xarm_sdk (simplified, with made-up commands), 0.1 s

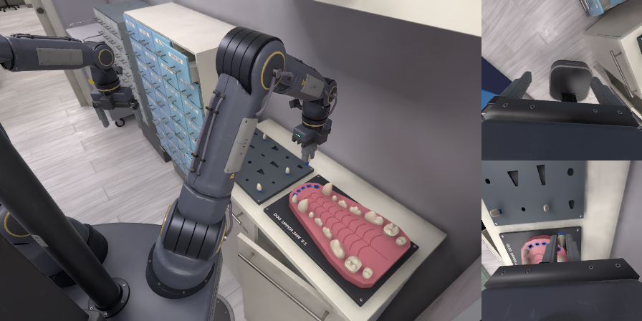R 407 -465 887, 1 0 -100, 67 -74 0, 15. L 456 134 955, 0 0 -100, 0 -100 0, 110. Base. Camera -257 -352 1454, 74 11 -66, 11 -99 -4
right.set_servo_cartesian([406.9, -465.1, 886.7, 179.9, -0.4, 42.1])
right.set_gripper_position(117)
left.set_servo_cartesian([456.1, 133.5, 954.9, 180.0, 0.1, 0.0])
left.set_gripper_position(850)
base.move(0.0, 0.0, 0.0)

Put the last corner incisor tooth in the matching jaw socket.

right.set_servo_cartesian([368.6, -485.9, 880.1, 180.0, -0.1, 42.1])
right.set_gripper_position(3)
left.set_servo_cartesian([456.1, 133.6, 954.8, 180.0, 0.0, 0.0])
base.move(0.0, 0.1, 0.0)
